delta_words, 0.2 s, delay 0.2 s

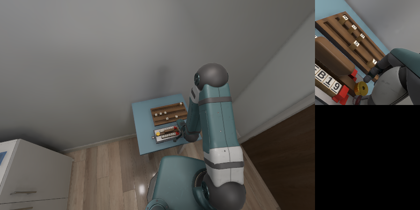R 158 845 364, 8 99 7, -19 -6 98, 18, tips 15 24 124, 15 70 126, 7 43 74. Base. Head 14 56. Camera 899, 0 83 56, 100 0 0

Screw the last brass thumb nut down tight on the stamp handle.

R left 1 near 1 tipaway 1 ccw 11 tipright 8 close 1t500500500i500500500m500500500 B500500500
